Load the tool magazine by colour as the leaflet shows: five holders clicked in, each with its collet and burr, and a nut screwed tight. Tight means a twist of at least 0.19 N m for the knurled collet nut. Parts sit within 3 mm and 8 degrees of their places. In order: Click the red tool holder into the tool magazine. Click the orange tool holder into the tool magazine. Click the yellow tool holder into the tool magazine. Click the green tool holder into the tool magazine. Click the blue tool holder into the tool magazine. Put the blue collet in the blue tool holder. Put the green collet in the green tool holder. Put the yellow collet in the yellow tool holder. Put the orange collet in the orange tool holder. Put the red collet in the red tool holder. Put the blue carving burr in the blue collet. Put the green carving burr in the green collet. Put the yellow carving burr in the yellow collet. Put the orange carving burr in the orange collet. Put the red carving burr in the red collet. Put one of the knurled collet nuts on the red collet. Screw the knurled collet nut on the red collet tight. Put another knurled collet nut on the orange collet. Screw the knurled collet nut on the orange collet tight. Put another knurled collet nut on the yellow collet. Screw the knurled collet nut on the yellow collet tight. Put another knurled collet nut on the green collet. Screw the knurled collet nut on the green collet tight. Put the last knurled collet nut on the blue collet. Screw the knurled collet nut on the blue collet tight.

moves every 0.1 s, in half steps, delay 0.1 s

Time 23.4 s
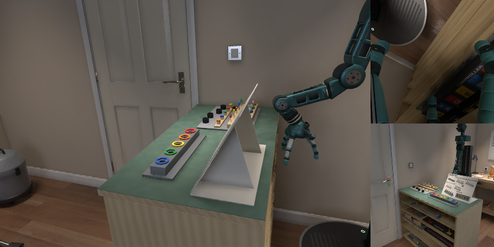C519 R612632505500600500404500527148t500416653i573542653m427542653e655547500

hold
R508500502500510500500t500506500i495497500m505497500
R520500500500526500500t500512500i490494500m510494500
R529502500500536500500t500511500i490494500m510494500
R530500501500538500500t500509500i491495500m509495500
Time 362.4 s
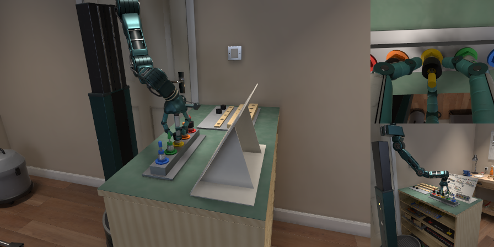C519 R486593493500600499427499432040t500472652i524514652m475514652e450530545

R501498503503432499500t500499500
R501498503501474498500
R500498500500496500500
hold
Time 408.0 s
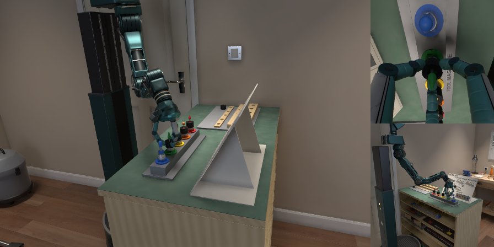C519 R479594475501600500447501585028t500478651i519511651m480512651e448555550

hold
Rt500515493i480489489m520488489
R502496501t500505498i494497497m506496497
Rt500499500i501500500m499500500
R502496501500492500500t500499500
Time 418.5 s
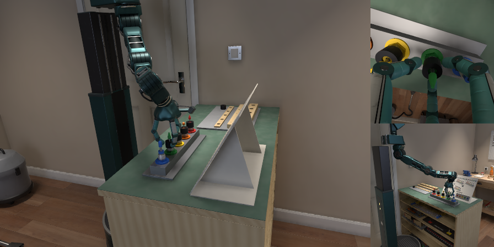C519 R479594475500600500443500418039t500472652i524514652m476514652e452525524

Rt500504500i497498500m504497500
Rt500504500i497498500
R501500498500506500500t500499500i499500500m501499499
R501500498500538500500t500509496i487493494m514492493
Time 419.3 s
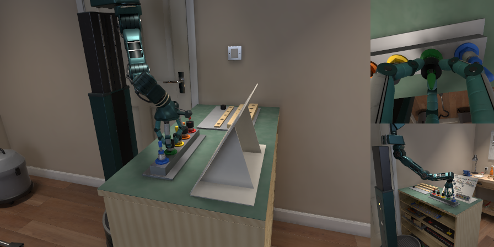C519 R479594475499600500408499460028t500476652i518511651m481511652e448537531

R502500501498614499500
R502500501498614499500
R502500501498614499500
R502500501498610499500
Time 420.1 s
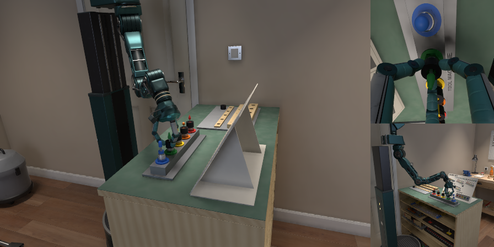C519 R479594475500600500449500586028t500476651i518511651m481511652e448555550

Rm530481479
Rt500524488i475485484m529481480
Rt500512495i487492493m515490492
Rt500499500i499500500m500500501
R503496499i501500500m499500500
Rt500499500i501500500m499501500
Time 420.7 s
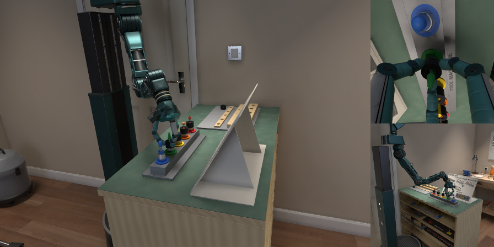C519 R479594475501600499450501586030t500476652i519511651m480512652e449555551

R503498499502470501500t500498499i501500499m499501499
R500500500501426503500i501500499m499501499
R498500499502396501500t500498500
R498500499500386500500t500500501
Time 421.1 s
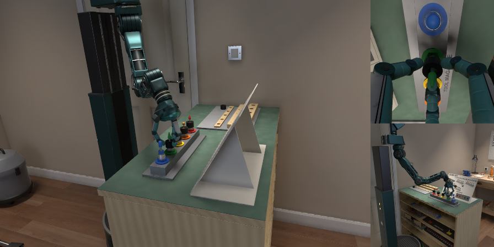C519 R479594475500600500430500572035t500473651i522513651m478513652e448554549

R499500497501386498500t500501500
R500500500501386498500t500501500
R500500500500386500500t500499500i502501500m498501500
R501500498500386500500i502501501
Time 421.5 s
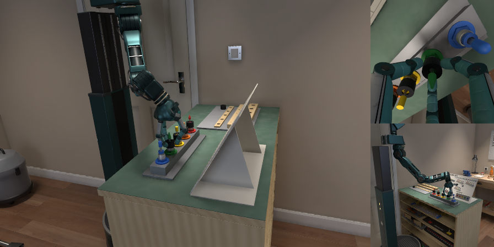C519 R479594475500600500400500497035t500473651i522513651m477513652e446546538

R501498498502392501500i502501501
R501498498502400501500t500499501i502501501
R502498501501430498500t500499501m499501501
R501498503501468498500
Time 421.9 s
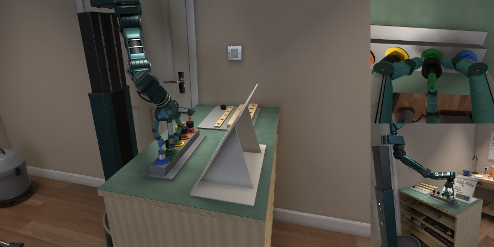C519 R479594475499600500432499427039t500472652i524514652m476514652e451529526

Rt500499500
R499500502
Rt500501500m501499500
Rt500505500i497498501m505497500
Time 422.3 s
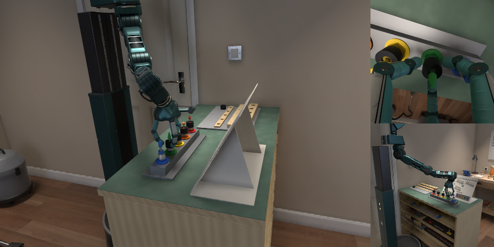C519 R479594475500600500443500418042t500471652i525514652m474515653e452525523

R500502500
Rt500505500i496498500m505497500
R499502502t500501500i498499499m502499499
Rt500510496i487492494m514492493
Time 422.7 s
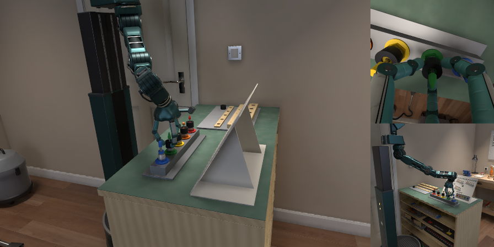C519 R479594475500600500443500418033t500475653i522513653m479512653e452525524

R500502500t500514494i482490491m518490490
R501502498500524500500t500515493i482489490m519489490
R500500500500560500500i482489490
R500500500500588500500m519489490
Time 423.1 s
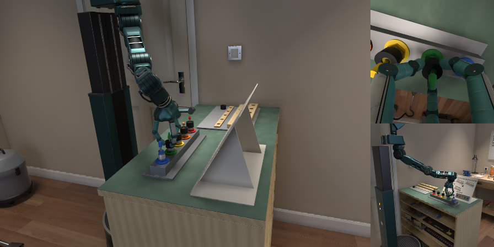C519 R479594475500600500438500422028t500477652i519511651m481511652e451527524

R500500500500604500500t500517492i479488489m522487488
R500500500500612500500t500519490i477486486m524486485
R500500500498614499500t500521490i475485485m526485484
R500500500498614499500
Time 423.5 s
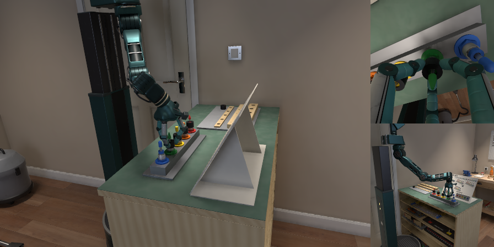C519 R479594475500600501402500482028t500478651i519511651m481511652e447543536

R499500502500614500500
R499500502500612500500
R502500501500604500500
R502500501500584500500
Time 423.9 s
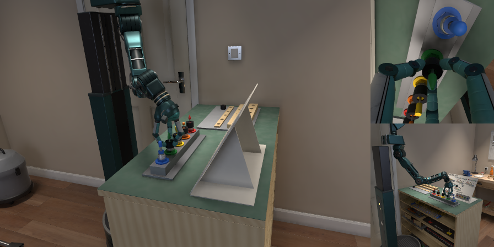C519 R479594475500600500420500560028t500478651i519511651m481511652e447553547

R502500501498548499500
Rt500519491i476486486m524485485
Rt500513494i483490491m517489491
hold
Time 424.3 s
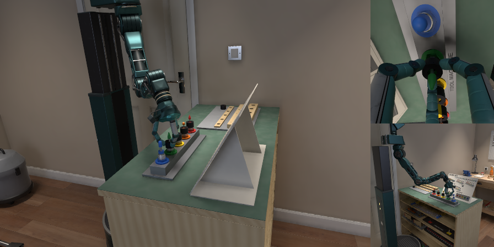C519 R479594475501600499450501587028t500478651i519511651m481511652e449555551

hold
Rt500514494m518489491
R502500501502500501500
hold
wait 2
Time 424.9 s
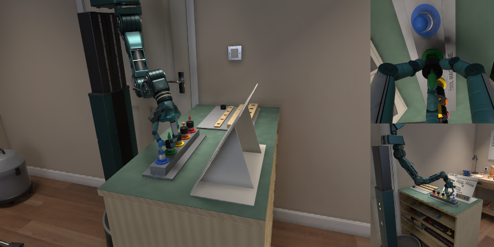C519 R479594475500600500450500586028t500478652i520511651m481511652e449555550

R501498503t500509496i488493495m512493494
Rt500502499i497498499m503498499
R502496501t500499500i501500500m499500500
R502496501500492500500t500499500i501501500m499501500
R499498502500454500500t500499500i501501500m499501500
R499500502500412500500t500498500i501501500m498501500
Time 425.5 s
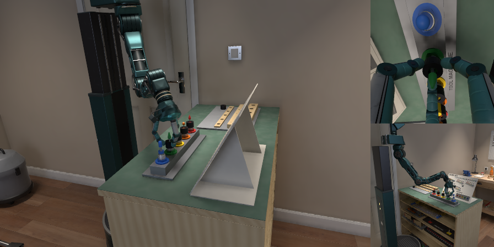C519 R480594476500600500445500583033t500475652i522513652m479512652e449555550

R498500499500390500500t500497500i501501499m497502500
R499498497500386500500i501501499m498501500
R499498497501386498500t500499500
R499500497501386498500
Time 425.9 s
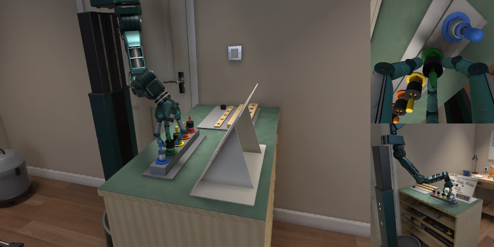C519 R479594476499600500402499519038t500472652i524514652m477513652e446550543

R501500498501386498500m498501500
R501498498500388500500t500499500i501501501
R500498500500396500500
R500498500500410500500
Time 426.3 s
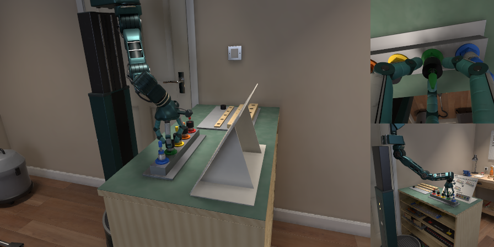C519 R479594475500600500419499441040t500472652i524514652m475514652e448537531

R502500501501444498500
hold
hold
hold
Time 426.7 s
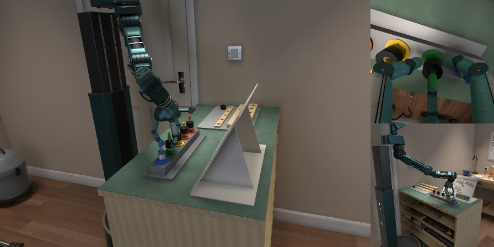C519 R480594475501600500443500418041t500471652i525514652m475514652e452525524

hold
hold
R498500499
hold
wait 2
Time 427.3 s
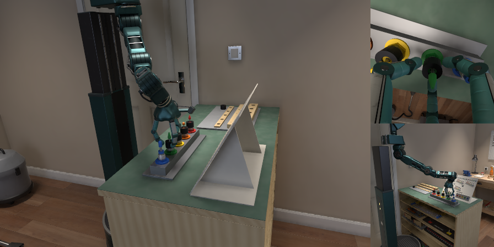C519 R479594475500600500443500418041t500471652i525514652m475514652e452525524

Rt500504500i496498500m504498500
R502502501
Rt500504500i496498500m504498500
Rt500504500i496498500m504498500
R500500500t500503499i495497498m504497498
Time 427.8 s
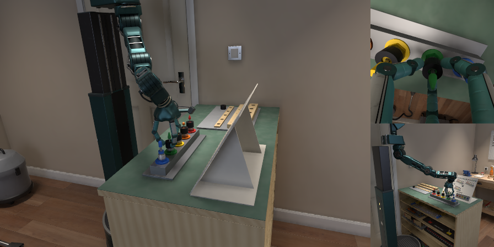C519 R479594475500600500443500418033t500475652i522513652m478513652e452525524

R500500500500506500500t500510496i485492493m515492493
R500500500499538502500t500517492i478487487m522487487
R500500500500574500500i479488488
R500500500500596500500t500515493i480489489m520488489
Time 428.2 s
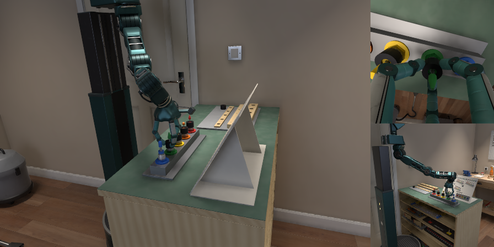C519 R479594475500600500434500425028t500478652i519511652m480511652e451529526

R500500500500608500500t500516492i480488488m521488488
R499500502500612500500t500518491i477487486m524486486
R499500502498614499500t500520490i475485484m526485484
R499500502500614500500i474485483m527484483
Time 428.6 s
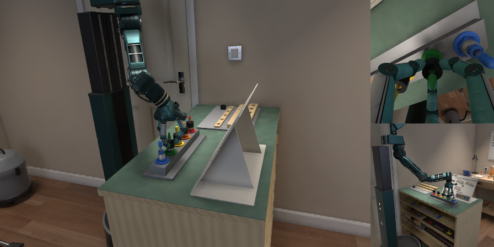C519 R479594475500600500400500490028t500478651i519511651m480511652e447545537

R499500502500614500500
R501500503500608500500m526485483
R501498503498600499500
R502498501497570501500
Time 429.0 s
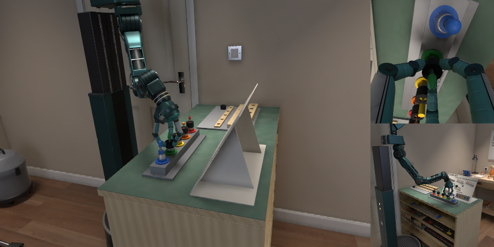C519 R479595475500600501425500566027t500478651i519511651m481511651e447554548

R502498501499532502500
hold
hold
hold
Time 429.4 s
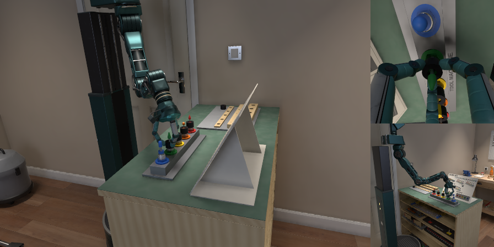C519 R479595475500600500450500586027t500478651i519511651m481511651e449555550

R502498501500500500500
hold
R501496503
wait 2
Rt500515493i481489489m519489489
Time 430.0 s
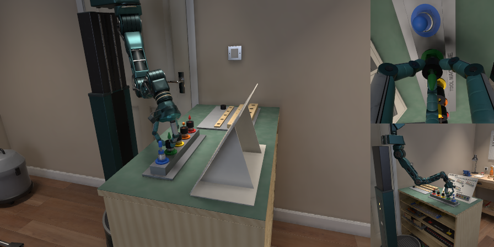C519 R479594475500600500449500586028t500478651i519511651m481511651e449555551

R501494503t500504499i494497498m506496498
Rt500499500i501500500m499500500
R502494501500492500500t500499500
R501496503500454500500t500499499i501501499m499501499
R499498502502412501500t500498499i501500499m498501499
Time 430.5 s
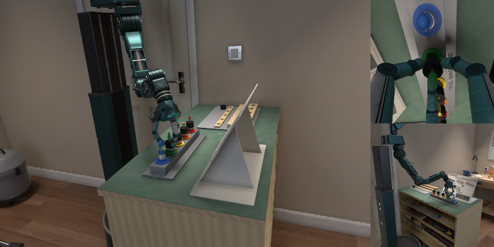C519 R480594476500600500444500583032t500476652i522513652m479512652e449555550

R498500499502390501500t500498499
R499500497500386500500
R499500497501386498500
R501500498501386498500
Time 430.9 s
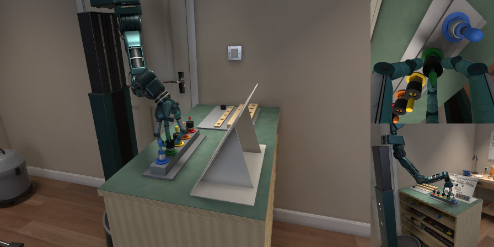C519 R479594476499600500402499519036t500474651i523513652m478513651e446550543

R500498500501386498500t500500501i501501500m499501501
R500498500500388500500t500499501m498501501
R501498498500396500500
R503500499500410500500t500498501i501501501
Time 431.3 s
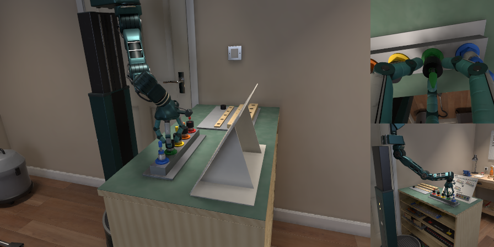C519 R479594476500600500419499441038t500473652i524514652m476514652e448537531

R502500501501444498500
Ri501501501m499501501
hold
hold
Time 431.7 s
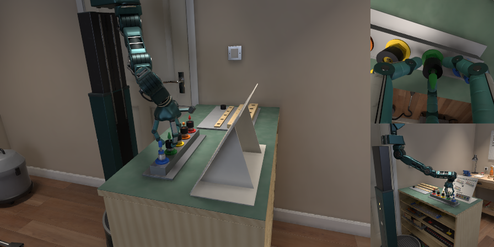C519 R480594476501600500443500418041t500471652i525514653m475514652e452526524

hold
R500500500
Rt500505500i495497500m505497500
R500502500
Rt500505500i495497500m505497500
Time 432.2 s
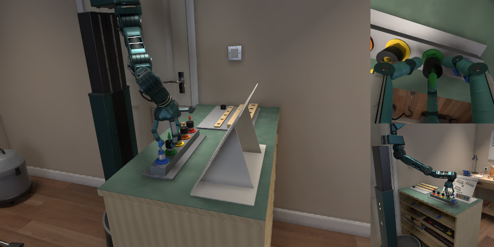C519 R479594476500600500443500418039t500472653i524514653m476514653e452526524

R500502500t500505500i495497500m501499500
Rt500505498i493496497m508495497
Rt500515492i480488488m521488488
R498502499500522500500t500521488i472484481m529483481
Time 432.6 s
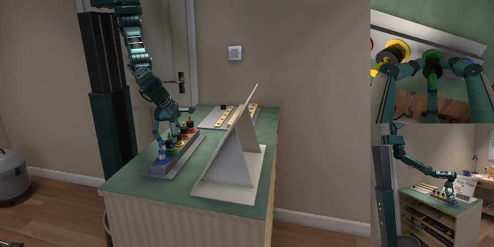C519 R479594475500600500443500418030t500477652i520511653m479512653e452525524

R500500500500560500500t500516492i478488487m523487487
R500500500500590500500t500518491i476486485m525485485
R500500500500604500500t500521489i472484482m529483481
R499500502500612500500t500524487i469482479m532481478
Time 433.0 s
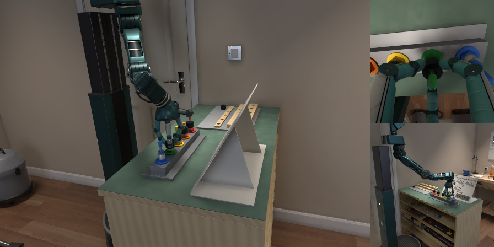C519 R479594475500600500412500453028t500478651i519511652m480512652e449536530

R499500502500614500500t500526486i467481477m534480476
R499500502500614500500i467481476
R499500502500614500500
R501500503500612500500
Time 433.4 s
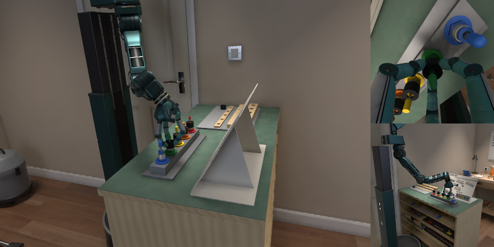C519 R479594475500600501406500533027t500479651i519511652m480511652e446549542

R501500503499604502500
R501500503497586501500
R501498503497550501500
hold
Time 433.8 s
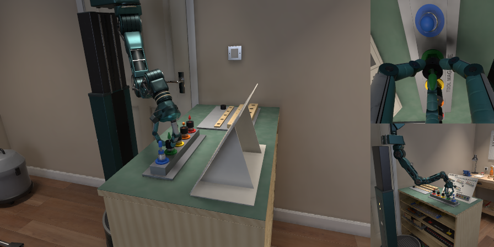C519 R479594475501600499446501584028t500479651i519511652m480512652e448555550

hold
Rt500522487i467482477
R501498507502502501500t500515493i477487487m524486487
Rt500504499i494497498m506496498
R501496507t500499500i501500500m499500500
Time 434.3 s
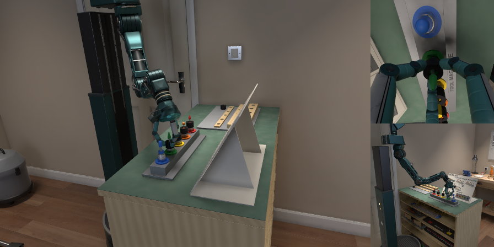C519 R479594475501600499449501586028t500480651i520511652m479512653e449555550

R501494507
R500486504t500499499i501500499m499501499
R501466503501496503500t500499499i501500499m498501500
R499448502502494501500t500495499i505503499m494503500
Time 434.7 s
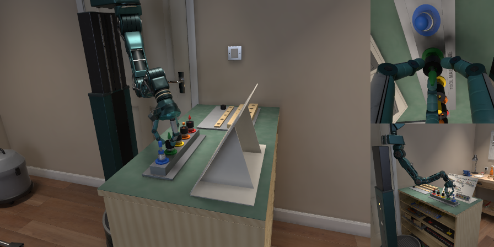C519 R479592475500600500449500586034t500476652i522513652m478513652e449555550

R500440500500492500500t500489500i509505500m491505500
R503444508500492500500t500490501m493504500
R513456528500488500500
R527470555502484501500t500497501
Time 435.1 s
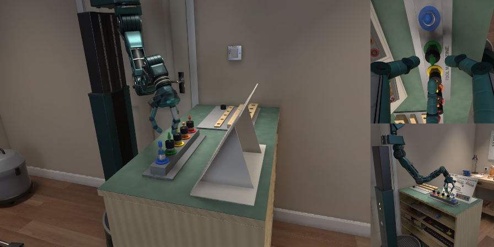C519 R480580477501600499444501583052t500466652i530517652m470517653e450552547

R538482580502478501500
R544488594500474500500
R548492600500472500500
R549496603502472501500
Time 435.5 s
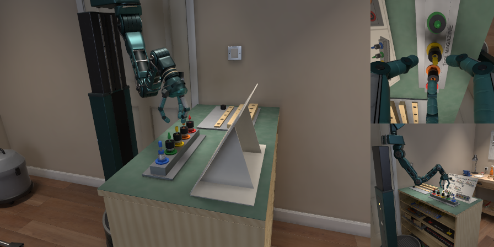C519 R488576494501600499431501573055t500464653i531518652m469518653e452556554

R547498602502472501500
R547502602502472501500
R548502600502472501500
R548504600502472501500
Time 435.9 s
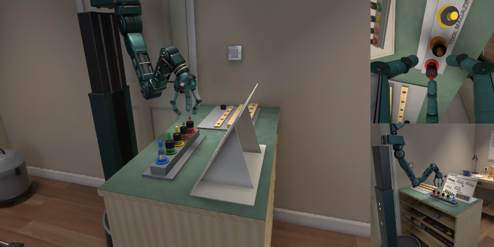C519 R498576515500600499418501557055t500464653i531518652m469518653e454561565

R547506602503472499500
R547508602503472499500
R547510602502470501500
R546512599502470501500
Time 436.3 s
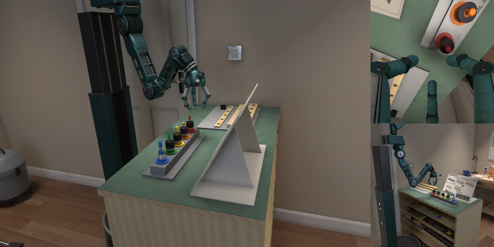C519 R509577537500600499408500539055t500464653i531518652m469518653e456564575

R546514599503470499500
R546516599501470498500
R545518601501470498500
R545520601503470499500
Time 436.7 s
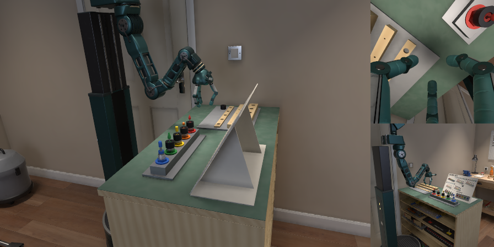C519 R519580558500600499401500517055t500464653i531518652m469518653e457566583

R546520599503472499500
R546522599500472500500
R546522599500470500500
R545520601501470498500
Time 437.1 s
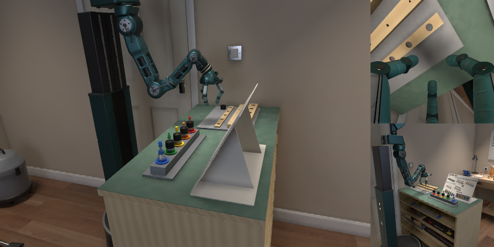C519 R529585579499600499400499496055t500464653i531518652m469518653e459566590

R544520600503472499500
R544520600503474499500
R543518602503476499500
R543516602501476498500
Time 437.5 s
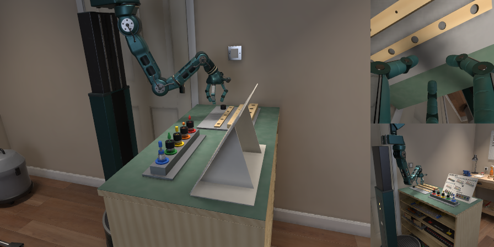C519 R538589601499600500403499475055t500464653i531518652m469518653e463565596

R541516601501476498500
R541516601501476498500
R542516599503478499500
R539514591503480499500
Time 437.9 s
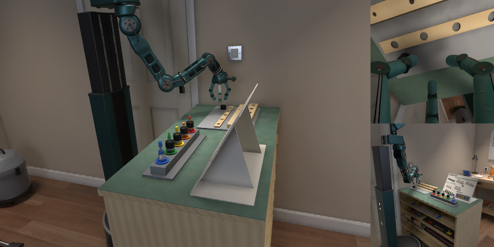C519 R547593623499600499409499459055t500464653i531518652m469518653e470561603

R533512575501484498500
R523508555501488498500
R511504527
hold
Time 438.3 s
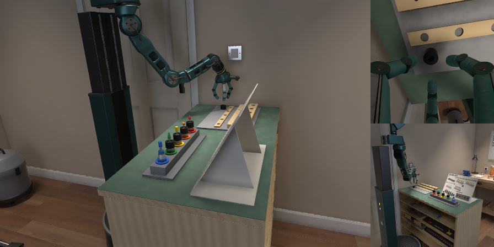C519 R553595637499600499414499449055t500464653i531518652m469518653e477557610

hold
hold
hold
hold
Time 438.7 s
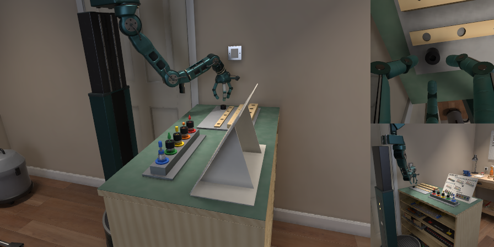C519 R553595637500600500414500449055t500464653i531518652m469518653e477556610

hold
hold
R499524497500498500500t500504500i497498500m504498500
R499546497t500505500i496498500m505497500
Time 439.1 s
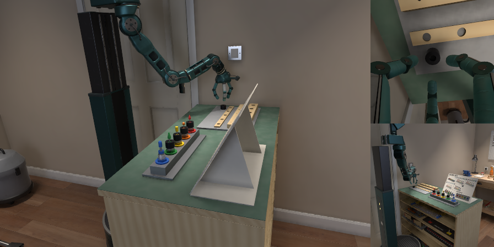C519 R553596637500600500414500449054t500464653i531518652m469518653e477556610

R498554499t500505500i496498500m505497500
R500548500t500505500i496498500m505497500
R500536500t500505500i496498500m505497500
R500522500t500505500i496498500m505497500
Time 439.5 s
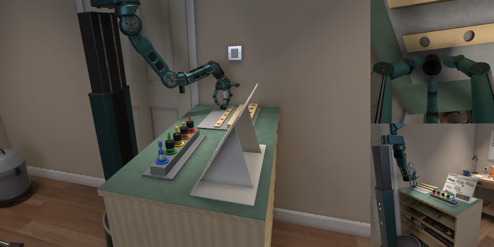C519 R553606637500600500414500448041t500471653i526515652m475514653e475558609

R500510500t500505500i496498500m505497500
Rt500505500i496498500m505497500
Rt500505500i496498500m501500499
Rt500500499i496498500m500500499
